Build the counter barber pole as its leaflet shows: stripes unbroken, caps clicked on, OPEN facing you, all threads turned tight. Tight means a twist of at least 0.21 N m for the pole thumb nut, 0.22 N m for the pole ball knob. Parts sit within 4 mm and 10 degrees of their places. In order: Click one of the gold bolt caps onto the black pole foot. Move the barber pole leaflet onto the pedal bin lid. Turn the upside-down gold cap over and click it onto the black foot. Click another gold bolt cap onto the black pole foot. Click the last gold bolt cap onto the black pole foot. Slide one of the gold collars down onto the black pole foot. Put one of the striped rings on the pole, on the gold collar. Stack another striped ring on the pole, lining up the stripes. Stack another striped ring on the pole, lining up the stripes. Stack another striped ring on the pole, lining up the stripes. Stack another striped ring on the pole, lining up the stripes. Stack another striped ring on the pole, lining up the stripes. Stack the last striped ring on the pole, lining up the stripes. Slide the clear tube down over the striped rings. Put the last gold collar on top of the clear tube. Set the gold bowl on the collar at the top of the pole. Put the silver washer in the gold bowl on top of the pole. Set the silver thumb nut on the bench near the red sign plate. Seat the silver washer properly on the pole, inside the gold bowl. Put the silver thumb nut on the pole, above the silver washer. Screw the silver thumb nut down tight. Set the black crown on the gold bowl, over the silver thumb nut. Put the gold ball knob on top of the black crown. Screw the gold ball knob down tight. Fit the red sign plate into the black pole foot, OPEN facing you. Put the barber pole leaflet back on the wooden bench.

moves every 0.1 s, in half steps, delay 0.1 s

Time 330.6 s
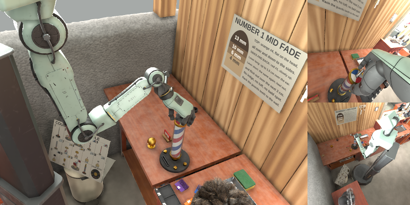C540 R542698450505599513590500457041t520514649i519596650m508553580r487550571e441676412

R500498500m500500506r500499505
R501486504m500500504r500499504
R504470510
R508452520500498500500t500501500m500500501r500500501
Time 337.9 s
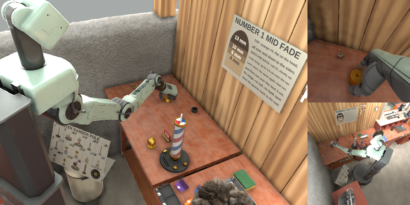C540 R538765576493595530598500521046t520512649i519601650m508552590r487548579e469706474

hold
hold
Rt500503500i500498500
Rt500506500i500495500
Ri500495500
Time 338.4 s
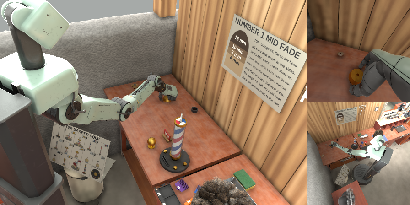C540 R538767576494595531598500521045t520512649i519601650m508552590r487548579e469706474

Rt500505500i500495500
Rt499504500i500495500
Rt500504500i500495500
Ri500495500
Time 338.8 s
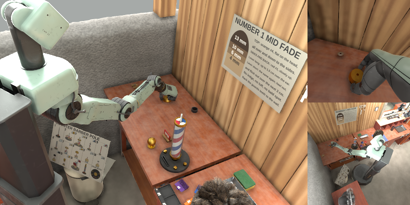C540 R538767576494595531598500521036t520518649i519594650m508552590r487548579e469706474

Rt500501500i500498500
Rt500505499i501494499m500500498r500500499
Rt500511499i501489499m500500496r500500496
Rt501512498i502488498
Rt501514498i502487498m500500496r500500496
R500500500t500511499i501489499m500500496r500500497
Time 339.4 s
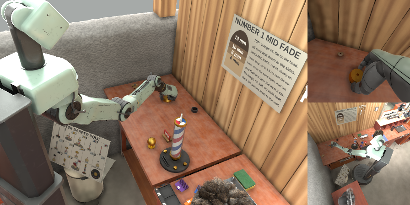C540 R538767576494595531598500521032t520520649i520591650m508552586r487548576e469706474

R499496499t500505500i500495500m500500496r500500497
R499492499t500505500i500495500m500500497r500501498
R500482500t501507499i501492499m500501498r500501498
R501472501t501509499i501491499m500501498r500501498
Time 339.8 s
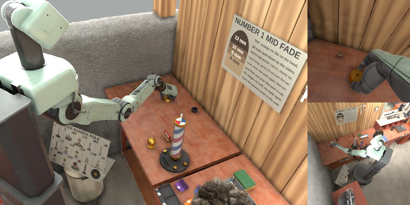C540 R538765576494595531598500521027t520523649i520587650m508553581r487549572e469706473

R500472500t501511498i501489498r500501498
R500476500
R500486500t501513498i502487498m500500498r500501498
R500494500
